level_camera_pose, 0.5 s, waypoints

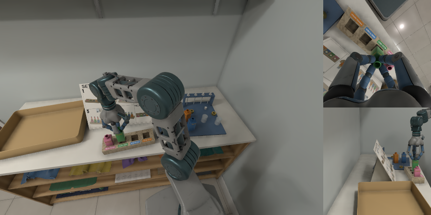R -231 559 419, 0 100 0, -97 0 -25, 20, tips 0 -20 157, 20 0 157, 0 20 157, -19 0 157. Base. Camera 719, 0 70 72, 100 0 0
R442640355500600500403500475020t500500500i500500500m500500500r500500500 B500500500

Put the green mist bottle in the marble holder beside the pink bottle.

R443641355500600500403499475005t500515492i479500488m500478487r522500487
